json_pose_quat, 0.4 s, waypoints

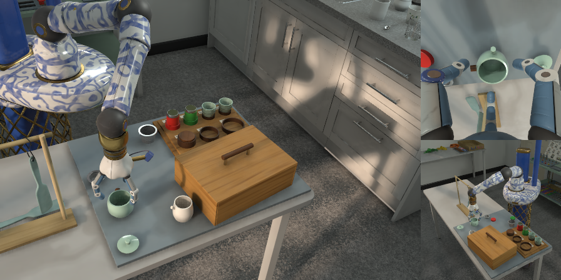R 470 -268 91, -1 1 -100, 26 -97 -1, 87, tips 0 -51 147, 45 26 147, -44 26 147. Base. Camera 997 -916 979, -28 71 -64, 91 42 6
{"arm": {"position": [0.470, -0.268, 0.091], "rotation": [0.003, -0.991, -0.131, 0.004], "gripper": 0.087, "thumb": [0.000, -0.051, 0.147], "index": [0.045, 0.026, 0.147], "middle": [-0.044, 0.026, 0.147]}, "base": [0.000, 0.000, 0.000]}

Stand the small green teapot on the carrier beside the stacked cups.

{"arm": {"position": [0.472, -0.273, 0.049], "rotation": [-0.001, -0.992, -0.130, 0.000], "gripper": 0.088, "index": [0.046, 0.026, 0.147], "middle": [-0.045, 0.026, 0.147]}}
